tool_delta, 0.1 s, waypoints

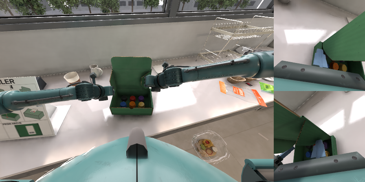R 60 355 393, -35 72 59, 93 34 14, 0. L -152 403 387, 24 70 67, 96 -25 -9, 0. Base. Head 0 46. Camera 1325, 0 72 70, 100 0 0

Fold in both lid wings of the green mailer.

R511495512493508496501 L492497509501497500501 B500500500 E500499
